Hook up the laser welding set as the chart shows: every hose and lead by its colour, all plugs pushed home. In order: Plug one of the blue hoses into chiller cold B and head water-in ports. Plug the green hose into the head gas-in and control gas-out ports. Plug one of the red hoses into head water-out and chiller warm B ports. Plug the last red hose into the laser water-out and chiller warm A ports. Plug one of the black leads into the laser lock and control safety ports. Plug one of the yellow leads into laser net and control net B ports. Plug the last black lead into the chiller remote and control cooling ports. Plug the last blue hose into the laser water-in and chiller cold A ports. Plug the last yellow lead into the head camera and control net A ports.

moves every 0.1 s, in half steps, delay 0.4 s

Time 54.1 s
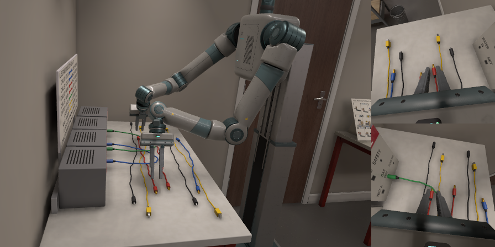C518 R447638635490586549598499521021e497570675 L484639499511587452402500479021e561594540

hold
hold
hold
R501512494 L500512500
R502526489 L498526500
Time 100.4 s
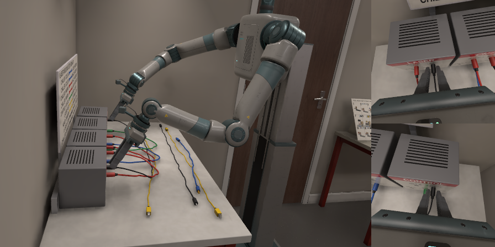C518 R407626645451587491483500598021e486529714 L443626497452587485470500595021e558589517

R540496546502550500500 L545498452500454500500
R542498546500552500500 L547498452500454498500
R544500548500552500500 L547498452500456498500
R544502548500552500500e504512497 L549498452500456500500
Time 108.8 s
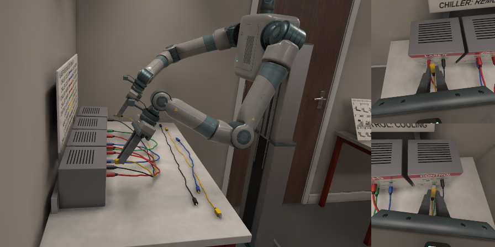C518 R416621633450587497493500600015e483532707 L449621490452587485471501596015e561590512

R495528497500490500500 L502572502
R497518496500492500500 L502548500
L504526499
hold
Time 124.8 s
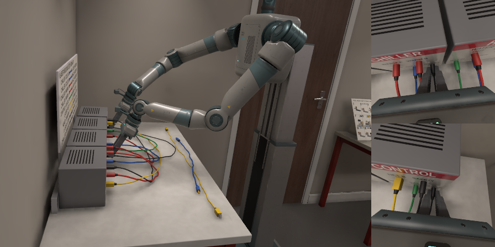C518 R402643651453587489477500597014e486538708 L426643553453587488475500597014e542585546

hold
hold
hold
R508496501
R510496500
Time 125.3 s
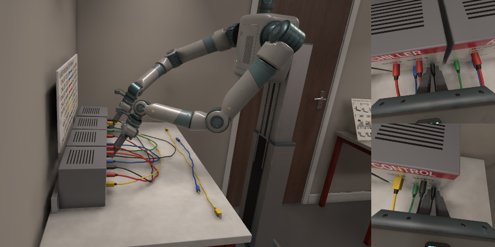C518 R402643651452587489477500597014e487538709 L426643553452587488475500597014e543586546

hold
hold
R508496501500500500510 L506496497500500500510
R508496501500500500504 L506496499500500500504
hold
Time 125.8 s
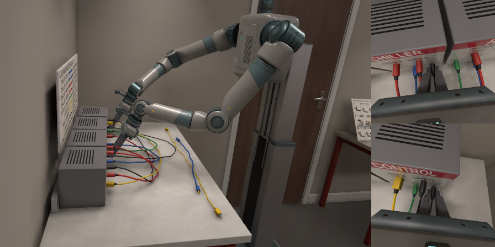C518 R402644651451586488477500597014e487538709 L426643553451587488475500597014e544586546

hold
L500500498
hold
hold
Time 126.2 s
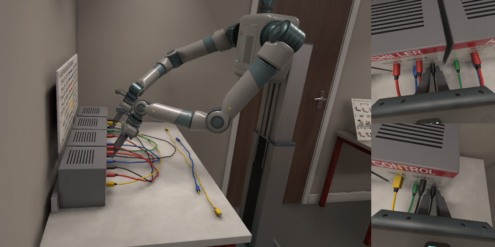C518 R403643651451586488477500597018e488538710 L427643553451586488475500597018e544586546

hold
hold
hold
hold
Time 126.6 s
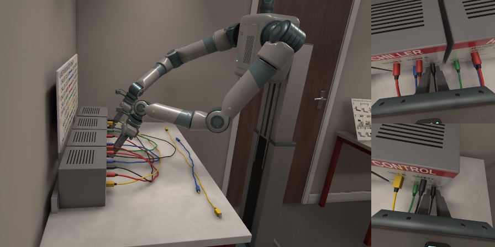C518 R403644651451587488477500597018e487538709 L426643553452587488475500597018e543585546

hold
hold
R500496498
hold
R500496498
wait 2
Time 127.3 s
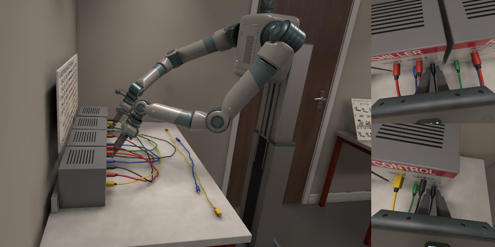C518 R403643651451586488477500597018e487538709 L426643553452587488475500597018e543585546

R506466501 L508468501
R512432502e498462527 L512434502
R519396503500502500500e499442543 L518396501
R529378501500504500500e502434548 L528378497500498500500
R548384496500512498500 L551384479500488500500
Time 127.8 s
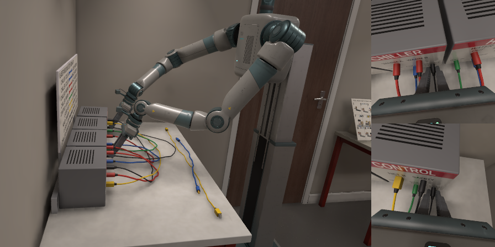C518 R403643651451587488477500597018e487538710 L426643553452587488475500597018e544586546

R567404491500522498500 L574404460500478500500
R587438486500532498500 L599440437500466500500
R598466482500538500503 L613468423500460500503e564532494
R604484479500542500500 L622488415500454498500e574534492
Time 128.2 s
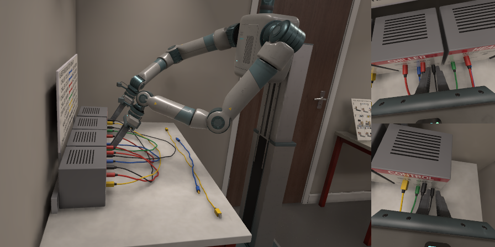C518 R405628652451586489478500598018e488528718 L429627553451586487475500597018e545587546

R606492477502544500500 L625496411500454498500
R606496477502546500500 L627498408500452498500
R606498477500546500500 L627498410500452498500
R604496479500546500500e494540464 L625498411500452498500
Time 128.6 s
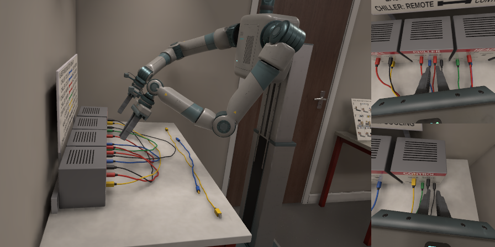C518 R419618650450587497495500600021e491528721 L444618544454586480459499591021e555592545

R604496479500544500500e492538461 L622500413498454500500
R598496480502540500500 L616500418498458500500
R590498481502538500500 L609500423498460498500
R582498483502536500500 L600500431500464498500
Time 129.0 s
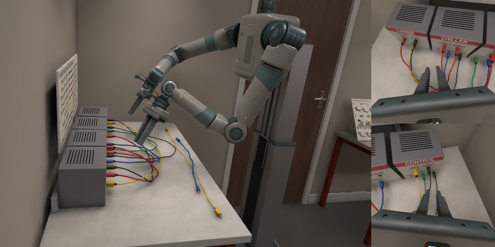C518 R436617646451587510520500598021e491535717 L464617529461587469437499577021e568597545

R576498484502532500500 L591500437500466498500
R569498487500528500500 L580500444500470498500
R559498488500524500500 L569498452500474498500
R539498492 L547498468498482500500
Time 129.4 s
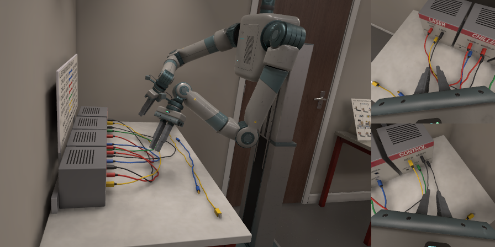C518 R451617643455587521542500591021e490541711 L482617517469586461421499561021e579599545

R521498494
R508498499502504500500
hold
hold
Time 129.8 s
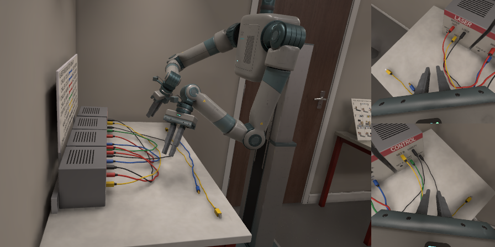C518 R462617641459587527555500583021e491547706 L494617508476587456412500547021e584600545

hold
B503503500
B511510500
B520517499
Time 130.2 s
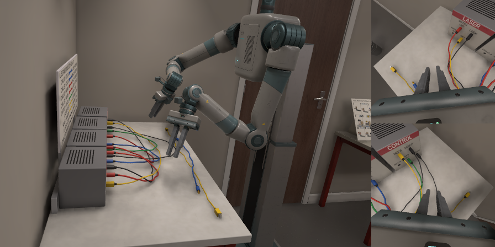C518 R463617641459587529558500582021e491547705 L496617507477586455411500545021e585600546

B522518499
B515512500
hold
R512494512498500502500
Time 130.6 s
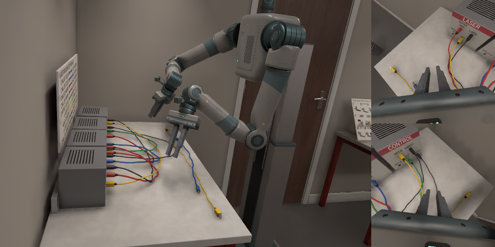C518 R461617639459587529558500582021e487548701 L495616505477586455411500545021e582600541

hold
L503496506500500500500
L495504495
R494500491
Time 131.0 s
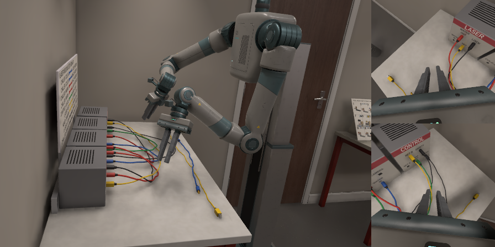C518 R456617631460587530558499582021e484548697 L489618497478587455411500545021e579600537

hold
hold
hold
hold
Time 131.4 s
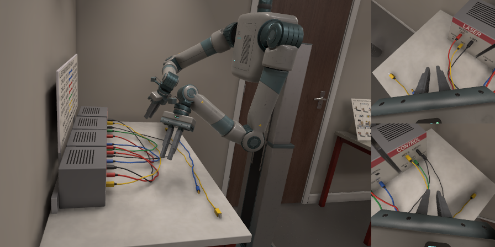C518 R457617633459587529558500582021e485548697 L490617499477586455411500545021e579600537

hold
hold
hold
R532508507500508500500 L527508504500492500500
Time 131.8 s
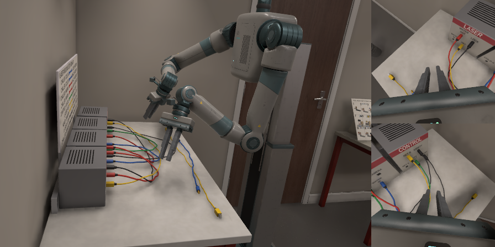C518 R457617633459587529558500582021e485547697 L490617498477587455411500545021e579600537

R565518516500516500500 L552518510500484500500
R601530524500524500500 L580530517500474500500
R622536529500530500500e542556499 L597536521500468500500
R633540533500534500500e546558499 L607540523500466500500
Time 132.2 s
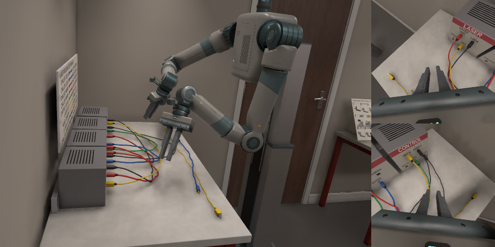C518 R457617632459587529558500582021e485548697 L490617498478587455411500545021e579600537

R637542534500536500500e529538493 L609544523500464500500
R637542534502536500500e508520485 L609544523500464500500
R633544533502538500500e494510479 L605546521500464500500e579488538
R618550529502540500500e505520479 L594552519500460500500e566490522
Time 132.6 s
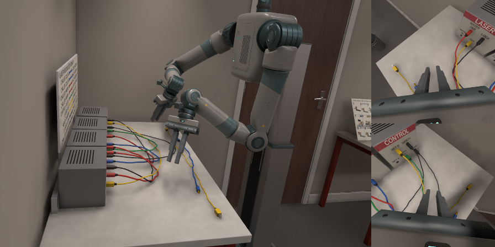C518 R472622636463587534568500573021e491556698 L502622501484587453405500532021e590601546

R597556523500542500500e524534486 L578558516500460500500e548492510
R565556516500538500500e538542496 L552558510500462500500e522498500
R536550508500530498500e541538501 L529550505500470500500
R515532504500520498500e529526501 L512534502500480498500
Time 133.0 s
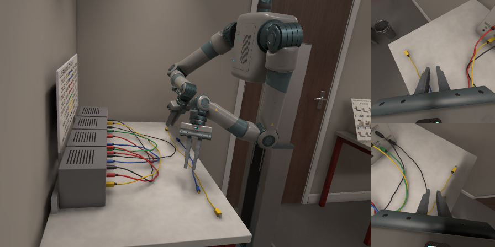C518 R494629642471587541582500558021e493560695 L519629505494587451401500512021e603599553

hold
R502504500500504500500
hold
hold
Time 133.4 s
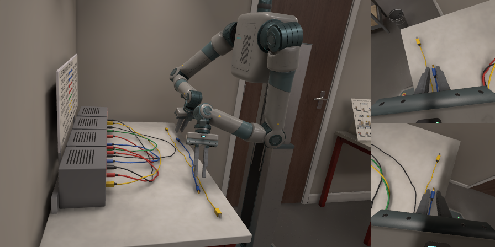C518 R504638645480587546591500540021e499566695 L527638507504586450400500492021e606599554

hold
hold
R502514498500498500500 L500512500
R501528496500496500500 L498526502500502502500
R501540496 L497540505
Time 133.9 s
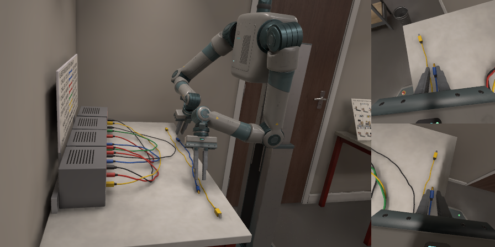C518 R504640645481587546593500538021e499566695 L527640507506586450401500489021e606599554

R501542496500496500500 L497542505
R502540498500496500500 L498542502e505500491
R502536498 L500538500
R502526498 L502526500
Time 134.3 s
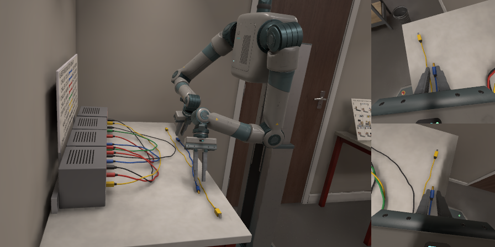C518 R504643644481587546592500539021e500568694 L527643507505586450401500490021e606599554

hold
L502504500
hold
hold
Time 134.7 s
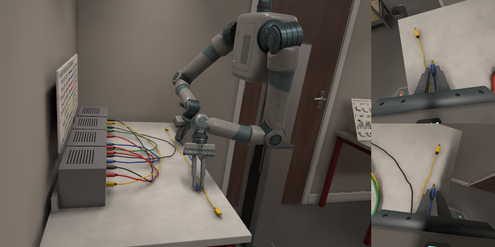C518 R504649644480587546592499540021e502569693 L526649508505586450400500490021e607599553

hold
R502498500500500502479 L502500500502502500479
hold
hold
R502498500500500500500 L502500500500500500500
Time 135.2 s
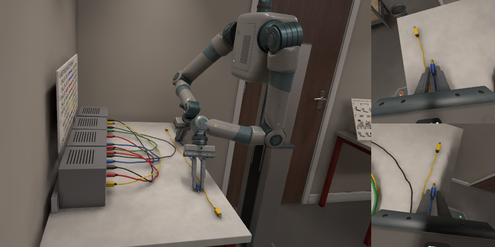C518 R504650644480587546591500540021e502569693 L526650508505587450400500490021e607599553

hold
hold
hold
hold
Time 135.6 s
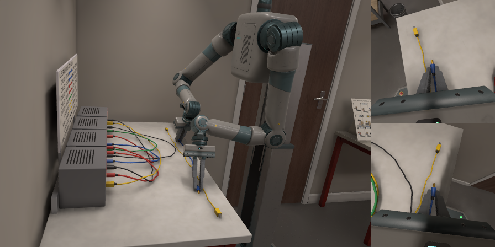C518 R504650644479586546591500540015e502570693 L526650508505587451400500491014e607599553

R503470495500490500500e486488500 L502470502500510500500
R505438493500478500500e478478504 L501440504500522500500
R506408489500466500500e466468503 L501408508500534502500
R508392487500460500500e435446486 L502394510500540500500e526498484
R502388473502456500500e399422452 L495390507500544500500e514498498
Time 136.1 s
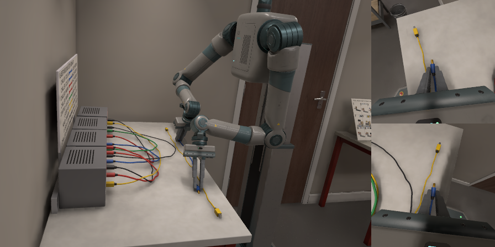C518 R504649644479587546591500541015e502569693 L526649508504587450400500492014e607599553

R489390459502454500500e378406421 L484392501500546500500e495500507
R469410434504456499500e389416401 L464412488500546500500e473504508
R450434407504460499500e412434395 L443436475498542500500e455510485
R439456386502462500500e434450393 L429458465498538500500
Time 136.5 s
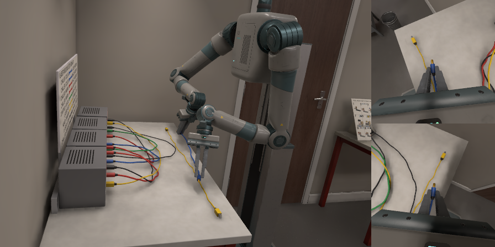C518 R505634642470587539580501560015e493562692 L526634509493587451401499513014e612599550

R431470373502464500500e447456397 L423470460498536500500
R430476370500466500500e454458404 L421476460500534500500
R430478370498466500500e461456409 L421478460500534500500
R430478370498466500500e464454413 L419478463500534502500
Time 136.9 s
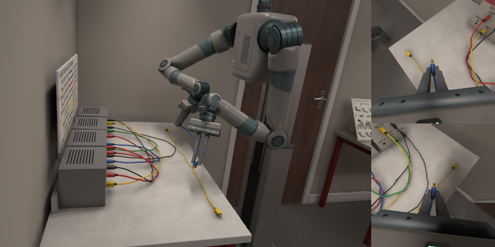C518 R498622629462587532564500577015e477550676 L518622507482587454407500536014e606600549

R428478370498466500500e468452418 L419478463500534502500
R428480370498466500500e473452419 L421480462500534502500
R428482370498466500500e479454422 L421484462500534500500
R430486370498466500500e482456426 L419486463500534500500
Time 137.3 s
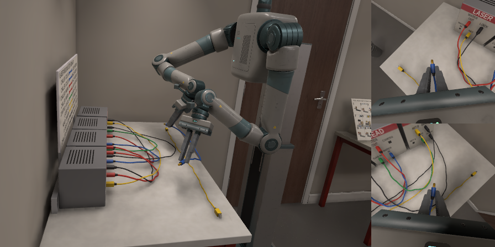C518 R486619608456587524548500588015e470543660 L505618500473587458416500554014e596601537

R430490370498466500500e486458427 L419490463500534502500
R428494370498466500500 L419494463500534502500
R428496370498466500500 L419496463500534502500
R430498371498464500500 L419500465500534502500
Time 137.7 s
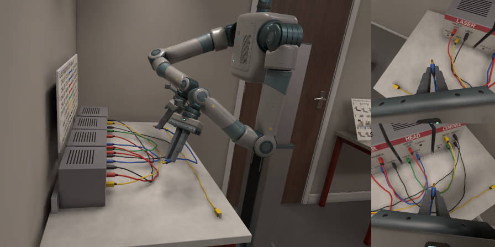C518 R474616587453587516531499595015e466536647 L491616494466587464427500569014e587601526

R430502371498464500500e503474431 L421502464500534502500
R430504371498464500500e505476430 L421502464500536502500
R428504372498466500500e510480425 L421502464500536502500
R430504371498466500500e514486425 L421504464500534500500
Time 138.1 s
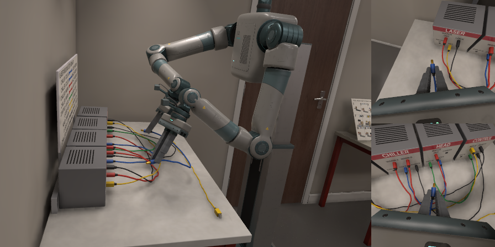C518 R463616565451587507513499599015e465531635 L478616488460587471442500581014e579599515

R430504371498466502500e518488426 L421504464500534500500
R436518383498468502500 L428516469500530500500
R445534400498472500500 L437532474500528502500
R462558429496480501500 L457556483500520502500
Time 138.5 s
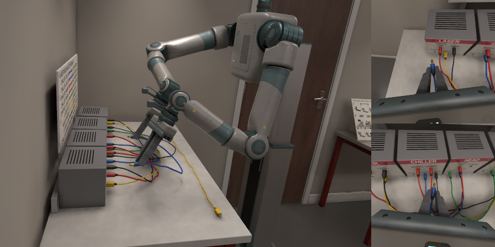C518 R451617544451587498494499600015e466527623 L465617482454587479459500591014e572595504

R479576461496488501500 L476574492
R492588487e534558474 L492586499
R498594500e537558478 L499590504
R503588504 L503586504
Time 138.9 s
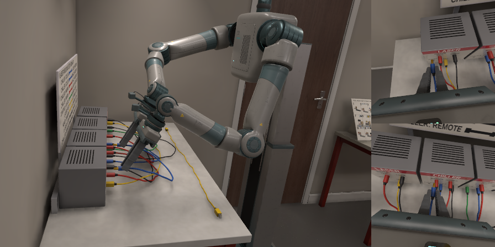C518 R441622526452587490478499598015e471529612 L454622477452587487474499596014e566591497

R503578504 L502576502
R503554504 L502554502
hold
hold
